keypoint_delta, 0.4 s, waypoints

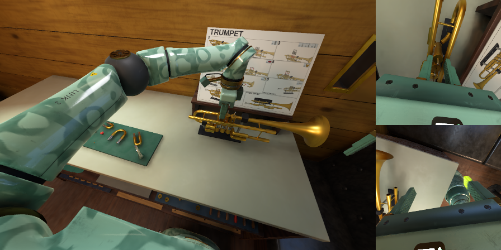R 423 284 110, 0 100 -1, 26 -1 -97, 110. L 137 349 379, 0 100 0, 26 0 96, 27. Base. Head 15 48. Camera 524, 0 74 67, 100 0 0

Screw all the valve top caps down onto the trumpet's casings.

R499500501501500500501500500 L489500495498500497500500506 B500500500 E499500
